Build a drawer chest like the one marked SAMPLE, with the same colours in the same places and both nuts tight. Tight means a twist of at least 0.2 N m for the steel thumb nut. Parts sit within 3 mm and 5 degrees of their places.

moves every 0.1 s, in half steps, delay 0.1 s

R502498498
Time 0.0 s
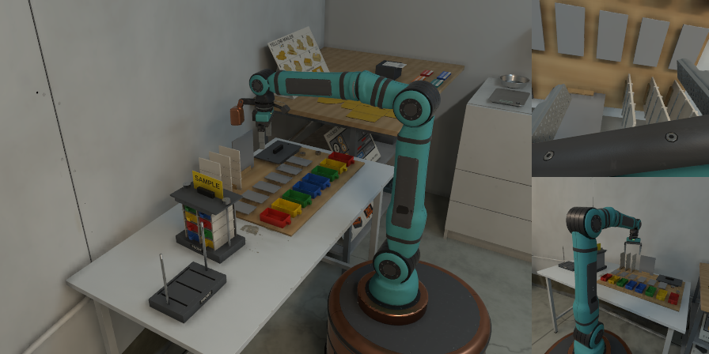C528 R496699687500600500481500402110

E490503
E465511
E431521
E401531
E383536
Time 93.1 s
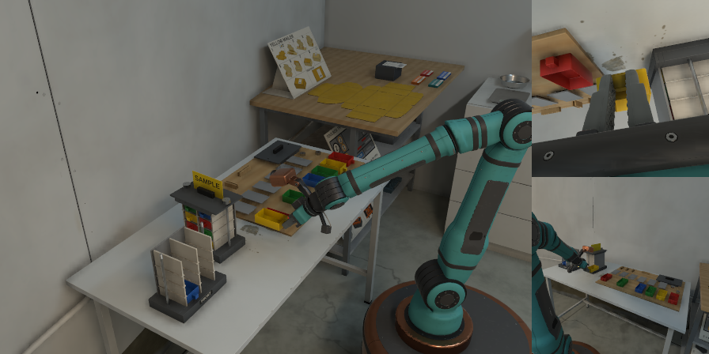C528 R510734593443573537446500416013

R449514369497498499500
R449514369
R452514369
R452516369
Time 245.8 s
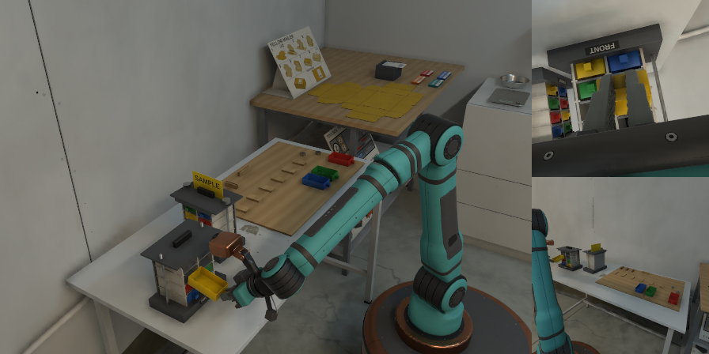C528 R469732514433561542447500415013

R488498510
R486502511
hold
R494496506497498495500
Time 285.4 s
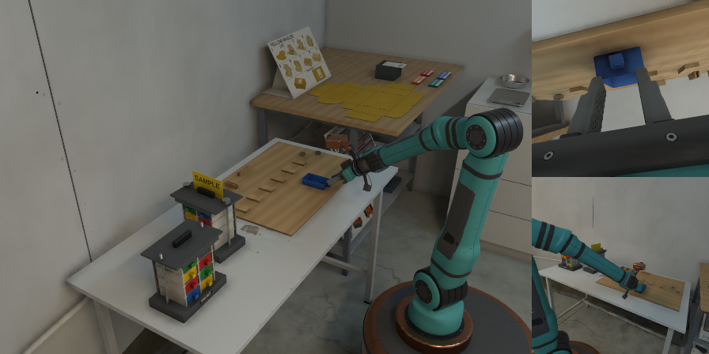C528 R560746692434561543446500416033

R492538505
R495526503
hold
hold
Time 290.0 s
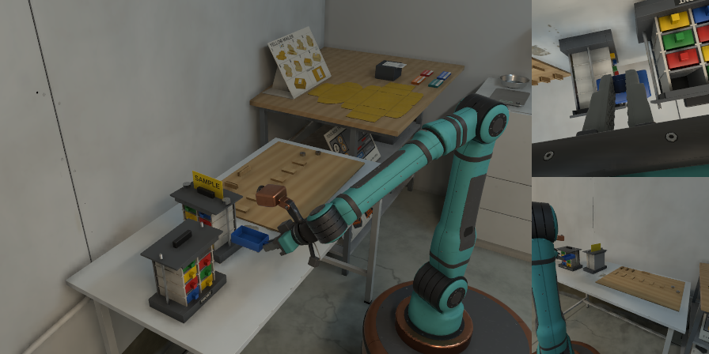C528 R495717541433561542447500415013

R443504401
R448502429
R456500464
R465498494
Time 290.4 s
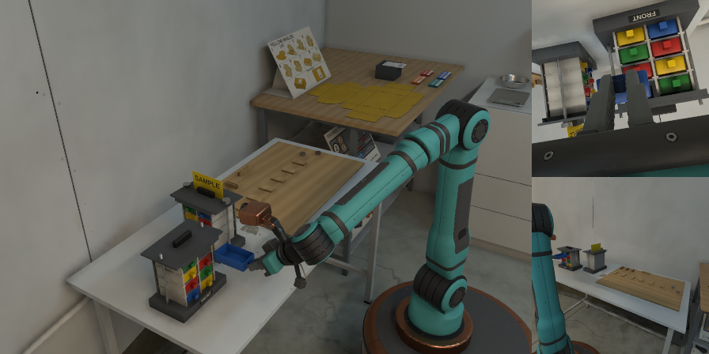C528 R485718524433561542447501415013

R476498508
hold
hold
hold
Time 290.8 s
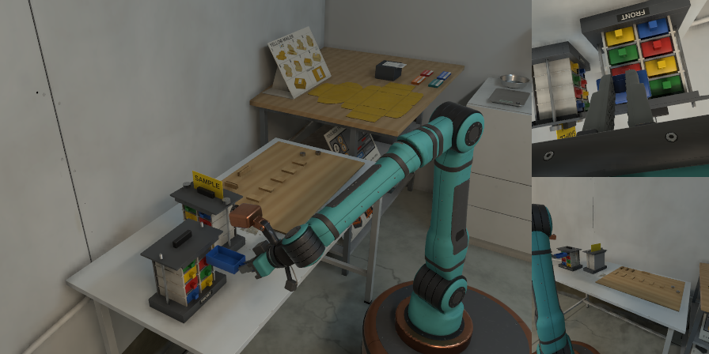C528 R481718524433561542447500415013

hold
hold
R504496502
R505496504
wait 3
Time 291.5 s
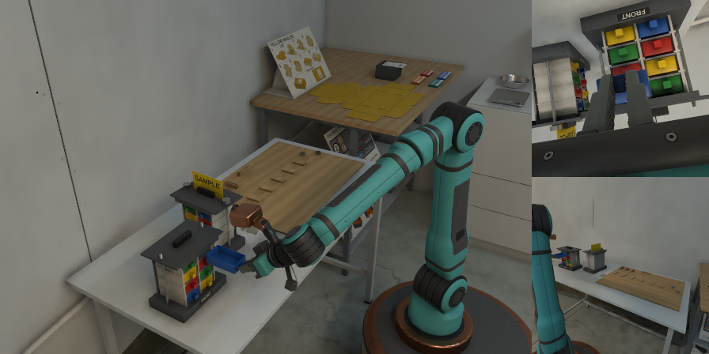C528 R482718525433561542447500415013

R489498509
R477498517
R465498524
R464498525
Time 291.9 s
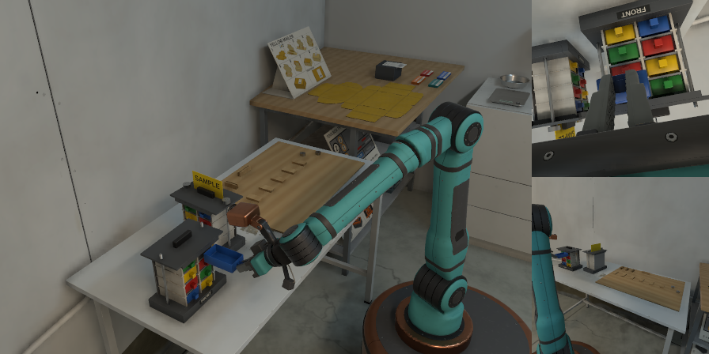C528 R478718527433562542447500415013

R476496518
hold
R498496504
hold
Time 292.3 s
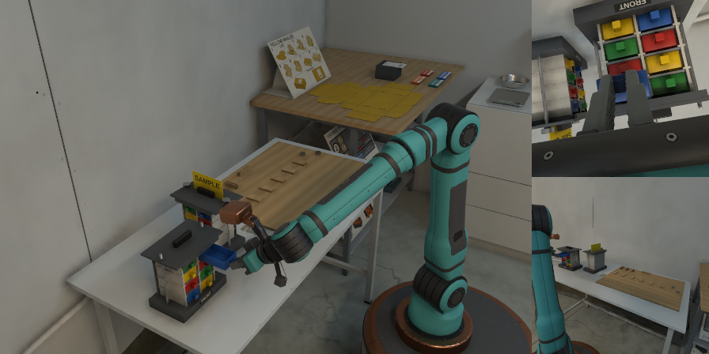C528 R475718529433561542447500415013

hold
R484498512
R464498525
R445500537
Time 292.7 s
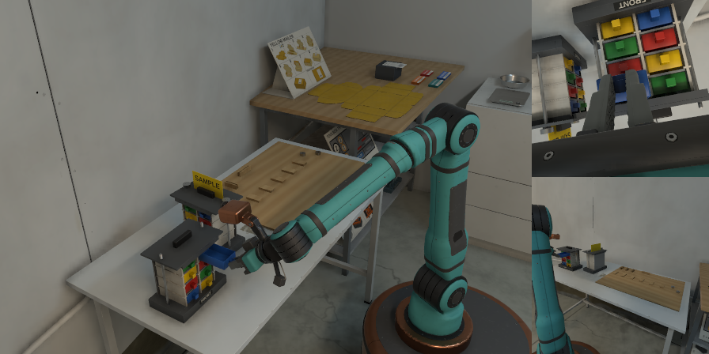C528 R472718530433561542447500415013

R437500542
R436498545
R439496543
R449496535
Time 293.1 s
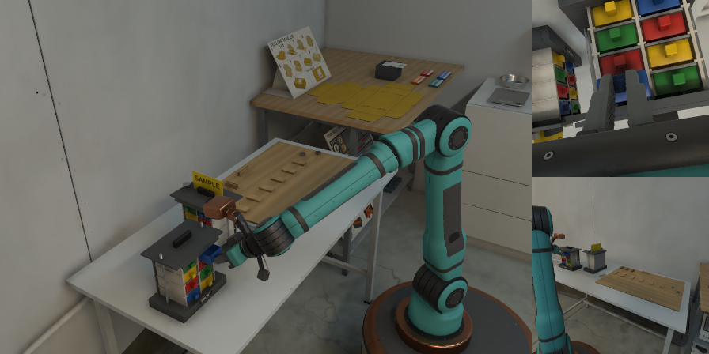C528 R461719537433562542447500415013

R460496527
R474496519
R482496513
R491496508
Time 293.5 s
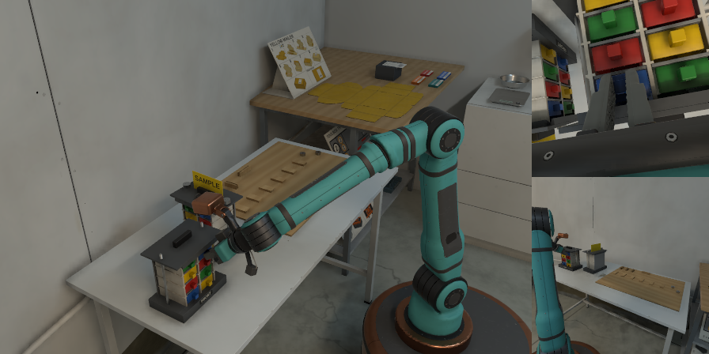C528 R455719541433562542447500415013

R496496505498500501517
hold
hold
hold
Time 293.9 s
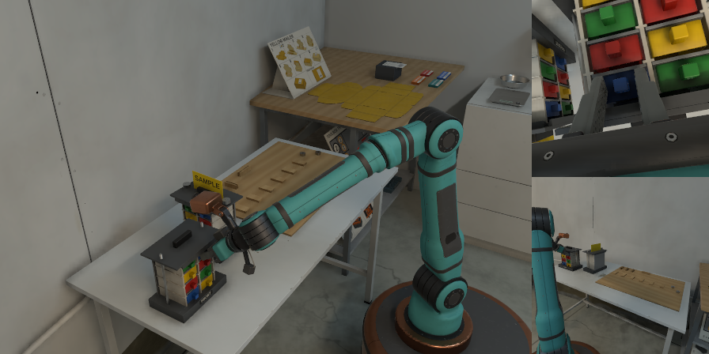C528 R454718542433562542447499415030

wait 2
R516494495
R530492491499498498500
R552490500498492497500
R565492521499486494500
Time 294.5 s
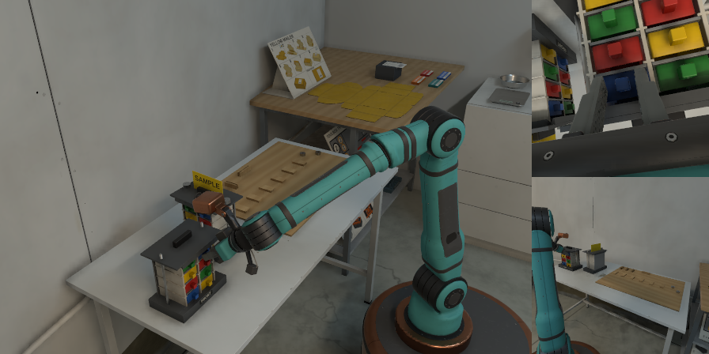C528 R458718540433562540448500415030

R573494559497478490500
R576498588493474488508
R570500610493470488500
R564504620494470487500
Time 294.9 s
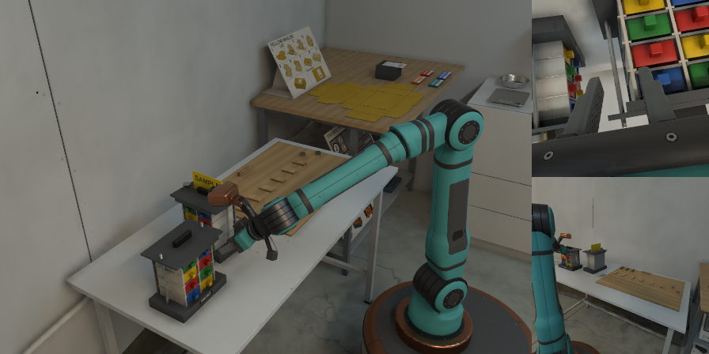C528 R470718553432567529461500408038

R557506624496470486500
R554506627494470485500
R549506627496470487500
R547506626496470486500
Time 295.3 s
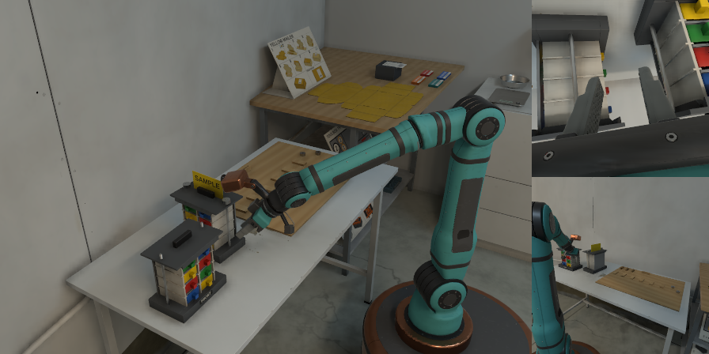C528 R479719574434574514478500402038

R545506625499470486500
R542506624500470486500
R543506625500470486500
R543508627501470486500
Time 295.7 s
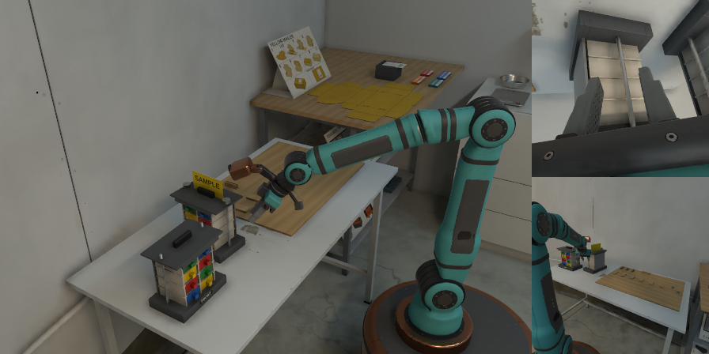C528 R487721596439579502496500400038

R542508630501470486500
R542510632502470486500
R542510634503468484500
R542510632503468484500
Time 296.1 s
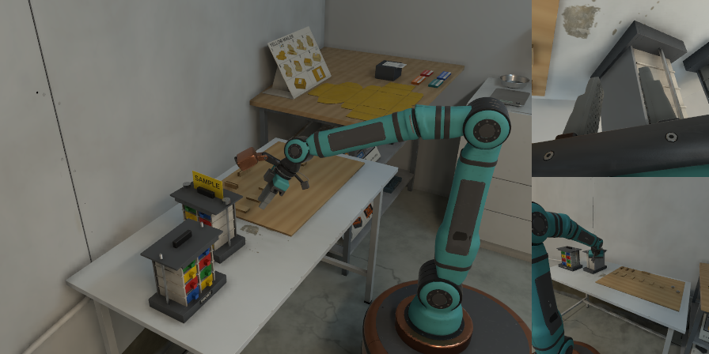C528 R494723619446584492514500401038

R540510633504468484500
R541510634505470485500
R541510635506470485500
R542510635507470483500
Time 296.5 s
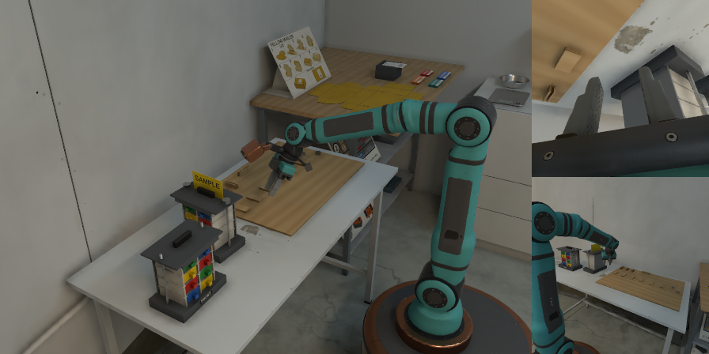C528 R500725642455588485532500405038

R543510635508470484500
R544512635508470484500
R543514635509468484500
R542518635510468485500
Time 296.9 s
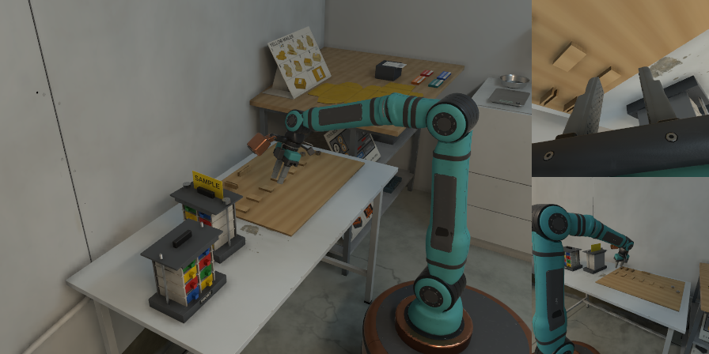C528 R508726665466592481549500413038

R541518635511468485500
R543518635511470486500
R542518636510470485500
R541518637511470486500
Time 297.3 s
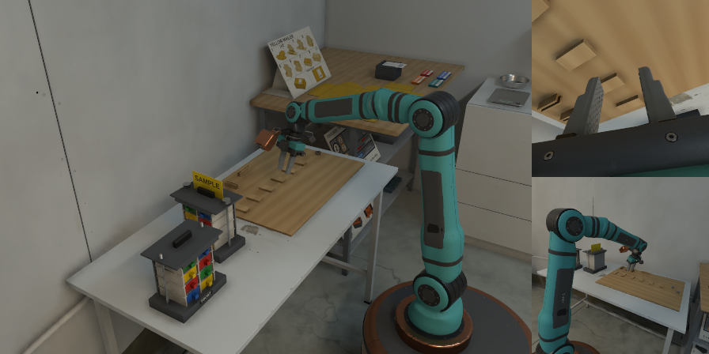C528 R515730689476595481564501423038

R539518637512470486500
R540518637514470488500
R539518636514468489500
R540518636515468489500
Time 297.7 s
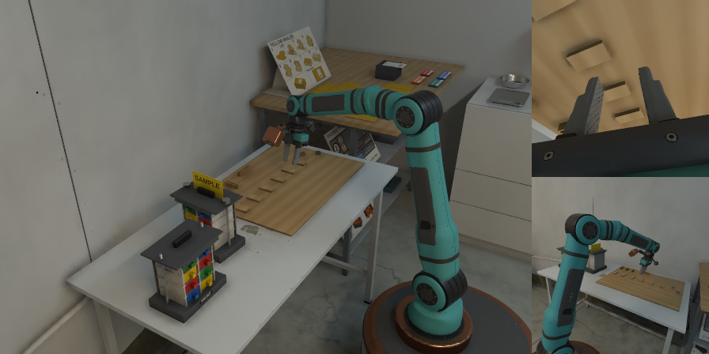C528 R521733713485598483577501436038

R539518639514468489500
R539518638514470489500
R538520638515470490500
R535520638515470491500
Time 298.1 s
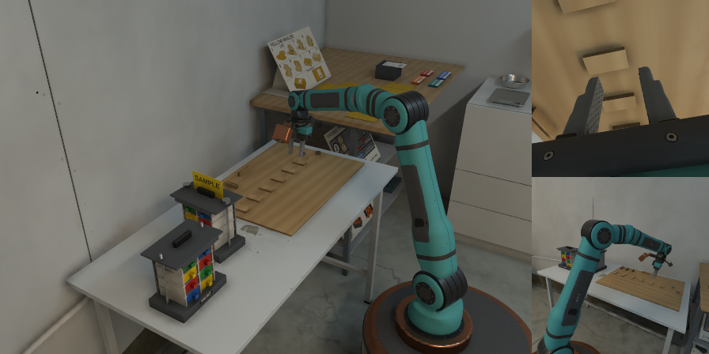C528 R528736737493599488588501452038

R535522638516470491500
R534522637516470492500
R532524622515472494500
R526526599513476495500
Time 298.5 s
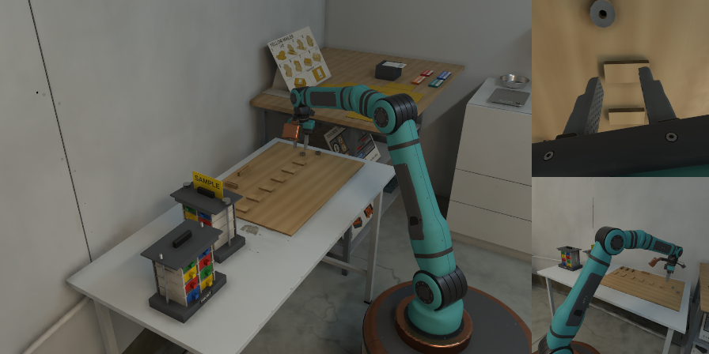C528 R534741760498600495595500468038

R515530564511484496500
R508532533
R503524510
hold
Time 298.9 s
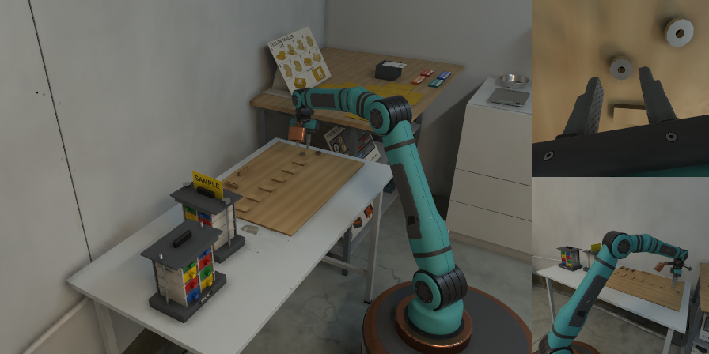C528 R536746768500600500597500475038

hold
hold
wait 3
R499496496
hold
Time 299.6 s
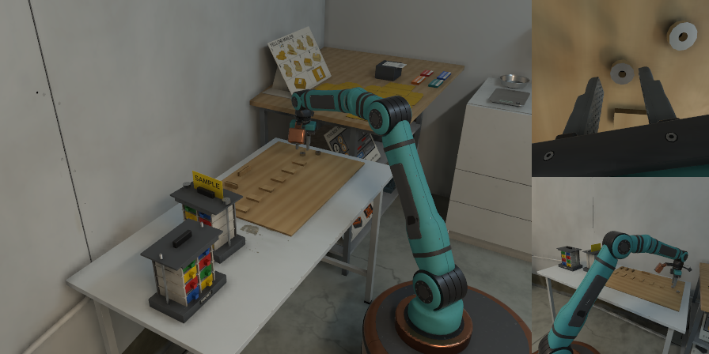C528 R536747768500600500597500475038

hold
hold
R503512497
R503526495
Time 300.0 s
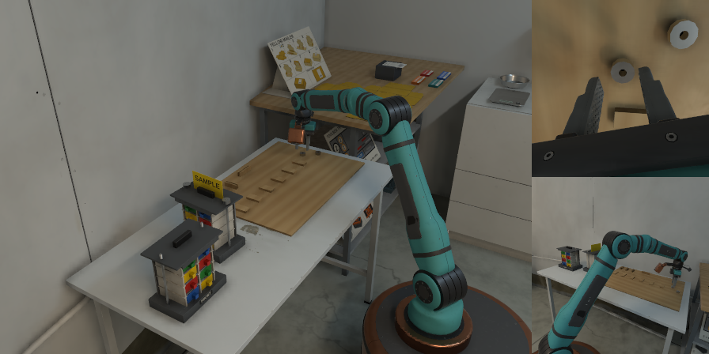C528 R536747768500600500597500475038

R505538495
R503536495
R503524497
R501510498500500500500
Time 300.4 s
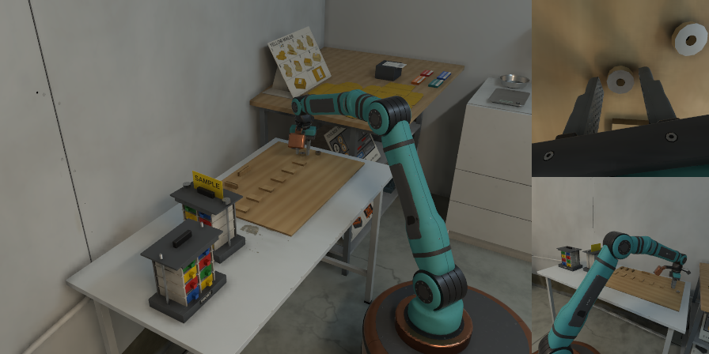C528 R536754768500600500597500475038

hold
hold
R501496498500500500478
hold
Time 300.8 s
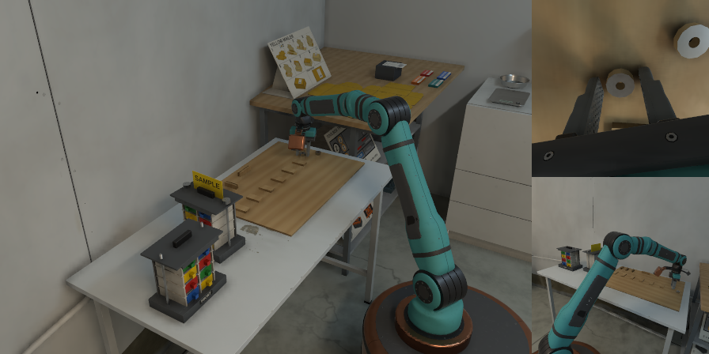C528 R536754768500600500597500475027

hold
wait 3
R501484496
R499470490500498500500
R489458466500492500500
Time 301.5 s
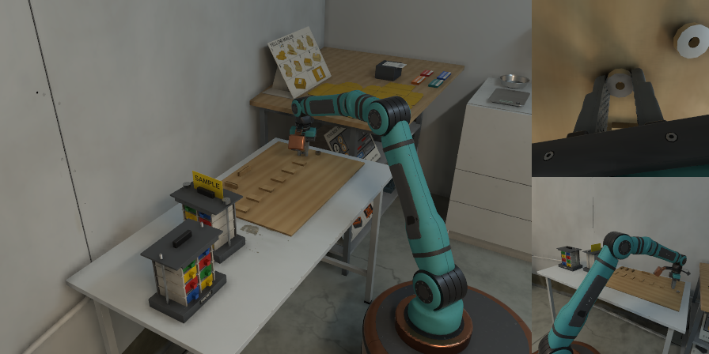C528 R536753767500600500597500475024

R478456440500486500500
R465456408500480500500
R456454387500476500500
R452454377500474500500
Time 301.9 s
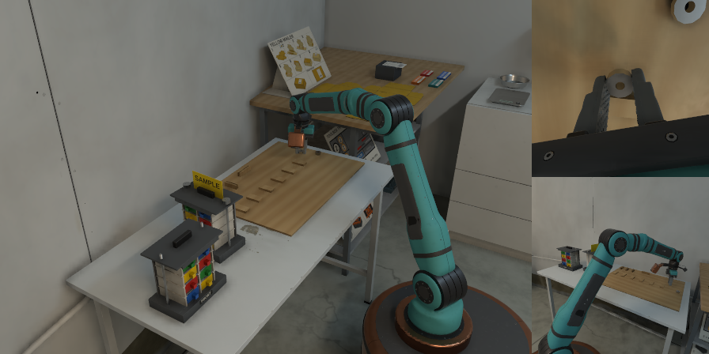C528 R532746757500600500599500483024

R452454372498472500500
R454456372498472500500
R453456371498472500500
R453458371500472500500
